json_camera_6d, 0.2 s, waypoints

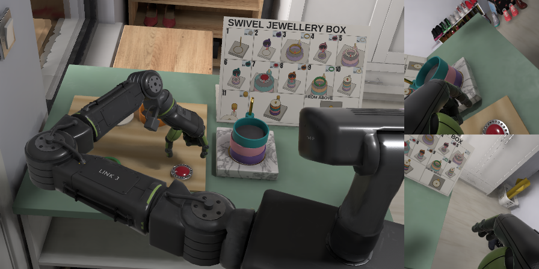R 455 5 1017, -7 76 65, 30 -60 74, 96, tips 15 -12 123, 21 106 124, 4 106 125, -13 107 122, -28 104 102. L -38 47 1288, -7 74 67, -100 -2 -8, 45, tips 15 -6 125, 15 -88 126, 6 -44 74, -10 -40 65, -21 -39 60. Base. Camera 951, 7 -76 -65
{"right": {"position": [0.455, 0.005, 1.017], "rotation": [-0.952, -0.244, 0.186, 0.299, -0.602, 0.740], "gripper": 0.096, "thumb": [0.015, -0.012, 0.123], "index": [0.021, 0.106, 0.124], "middle": [0.004, 0.106, 0.125], "ring": [-0.013, 0.107, 0.122], "little": [-0.028, 0.104, 0.102]}, "left": {"position": [-0.038, 0.047, 1.288], "rotation": [0.047, 0.674, -0.737, -0.996, -0.022, -0.084], "gripper": 0.045, "thumb": [0.015, -0.006, 0.125], "index": [0.015, -0.088, 0.126], "middle": [0.006, -0.044, 0.074], "ring": [-0.010, -0.040, 0.065], "little": [-0.021, -0.039, 0.060]}, "base": [0.000, 0.000, 0.000]}

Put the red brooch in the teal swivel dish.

{"right": {"position": [0.455, 0.005, 1.017], "rotation": [-0.952, -0.244, 0.186, 0.299, -0.603, 0.740], "gripper": 0.096, "thumb": [0.015, -0.012, 0.123], "index": [0.021, 0.106, 0.124], "middle": [0.004, 0.106, 0.125], "ring": [-0.013, 0.107, 0.122], "little": [-0.028, 0.104, 0.102]}, "left": {"position": [-0.048, 0.058, 1.294], "rotation": [0.049, 0.657, -0.752, -0.996, -0.018, -0.082], "gripper": 0.046, "thumb": [0.015, -0.005, 0.125], "index": [0.015, -0.088, 0.126], "middle": [0.006, -0.043, 0.074], "ring": [-0.010, -0.040, 0.066], "little": [-0.021, -0.039, 0.060]}, "base": [0.000, 0.000, 0.000]}
